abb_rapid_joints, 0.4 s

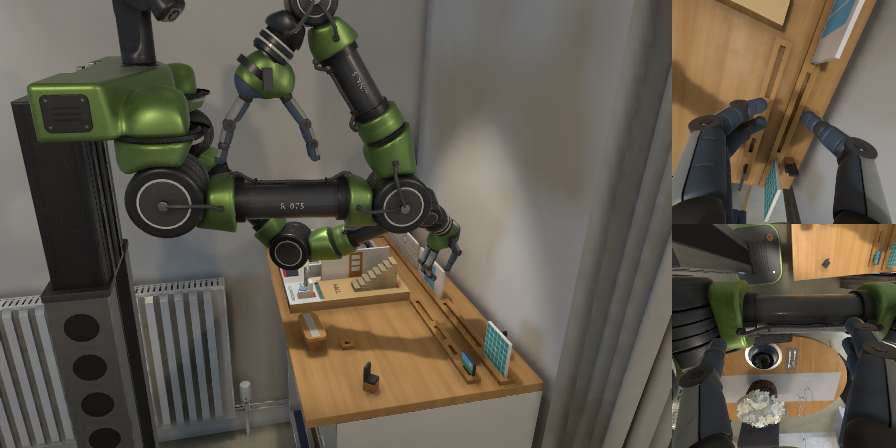R joints 5 81 131 3 109 -2, 243 -240 1440, 0 0 -100, 100 0 0, 126, tips 0 -75 146, 12 74 147, -12 74 147. L joints -20 38 79 -33 -79 -154, 719 86 1015, 9 21 -97, 96 24 14, 37, tips 0 28 145, 12 -26 146, -12 -27 146. Torso joints 635. Base. Camera 169 -1037 1636, 21 90 -37, 97 -23 1
T_ROB_R: MoveAbsJ [4.5,80.5,131.1,3.1,108.6,-2.5], vmax, fine, tool0;
T_ROB_R: g_MoveTo 126.1;
T_ROB_R: Set_thumb [0.0,-74.8,145.6];
T_ROB_R: Set_index [11.5,73.6,146.7];
T_ROB_R: Set_middle [-11.5,73.6,146.7];
T_ROB_L: MoveAbsJ [-19.9,37.8,78.9,-32.6,-79.3,-154.2], vmax, fine, tool0;
T_ROB_L: g_MoveTo 37.3;
T_ROB_L: Set_thumb [0.0,27.8,145.2];
T_ROB_L: Set_index [11.5,-26.4,146.2];
T_ROB_L: Set_middle [-11.5,-26.8,146.4];
Set_torso [635.2];
Set_base [0.0,0.0,0.0];

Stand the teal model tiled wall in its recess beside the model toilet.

T_ROB_R: MoveAbsJ [4.6,80.5,131.1,3.1,108.5,-2.5], vmax, fine, tool0;
T_ROB_L: MoveAbsJ [-28.0,45.8,61.9,-36.7,-66.4,-155.2], vmax, fine, tool0;
T_ROB_L: g_MoveTo 37.5;
T_ROB_L: Set_thumb [0.0,27.9,145.2];
T_ROB_L: Set_index [11.5,-26.6,146.1];
T_ROB_L: Set_middle [-11.5,-26.9,146.3];
Set_base [0.0,0.1,0.0];
